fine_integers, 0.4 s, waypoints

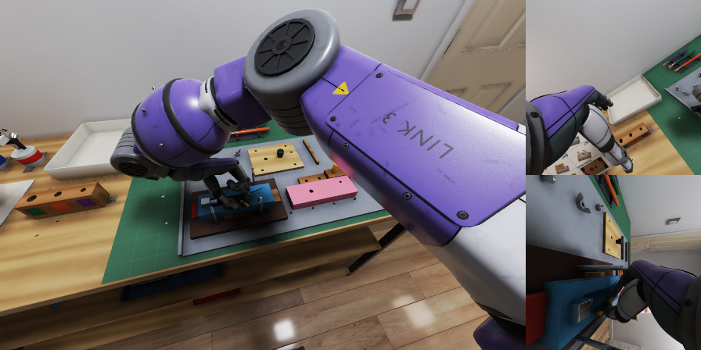R 433 -31 61, -56 -44 -70, 62 -79 0, 10, tips 15 30 124, 15 65 125, 6 44 74, -10 40 66. L 477 353 328, 0 0 -100, -100 0 0, 96, tips 15 12 123, 21 -106 124, 4 -106 125, -13 -107 122. Base. Head -14 48. Camera 176 -19 427, 65 -16 -74, -24 -97 0
43310,-3107,6132,25413,8788,-10652,977,1521,2980,12413,1494,6544,12498,628,4371,7413,-1018,3993,6603,47710,35277,32774,22219,-22198,-1,9600,1508,1203,12308,2107,-10568,12423,400,-10622,12529,-1251,-10689,12155,0,0,0,-2440,8369

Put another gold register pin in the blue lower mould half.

43310,-3110,6046,25416,8789,-10655,192,1525,3474,12414,1601,6067,12510,615,4388,7371,-1024,4038,6539,47707,35276,32771,22218,-22199,-1,9600,1508,1203,12308,2107,-10568,12423,401,-10622,12529,-1251,-10689,12155,0,-3,0,-2437,8368
